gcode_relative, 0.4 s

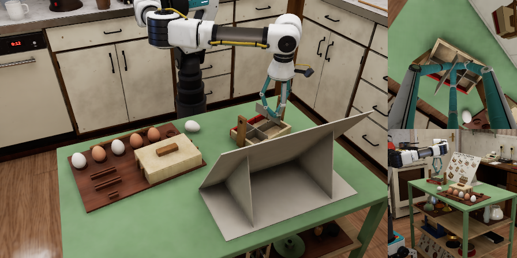R 638 13 100, -1 0 -100, 18 -98 0, 0, tips 0 -5 199, 3 4 199, -4 4 198. Base. Camera 1343 -627 737, -72 34 -60, 45 89 -3

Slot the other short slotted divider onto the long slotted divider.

G91 G1 X-0.3 Y-0.4 Z-6.6 A0.0 B0.0 C0.0 S49.2
